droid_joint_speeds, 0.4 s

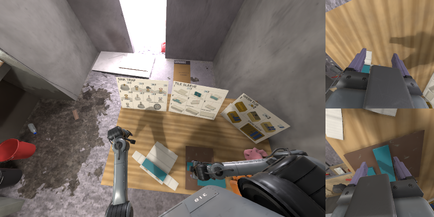R joints -21 49 -62 115 -1 -63 21, 61 -189 90, 0 0 -100, 79 -62 0, 77. L joints 5 -2 -17 85 21 -90 26, 446 147 145, 0 0 -100, 50 -87 0, 76. Torso joints 699. Base. Camera 213 -27 989, 36 -18 -91, -45 -89 0

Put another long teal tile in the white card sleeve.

[-0.08, 0.33, -0.08, -0.04, 0.11, 0.35, -0.15, 0.19, 0.00, 0.00, 0.00, 0.00, 0.00, 0.00, 0.00, 0.19, 0.000, 0.000, 0.000, 0.000]
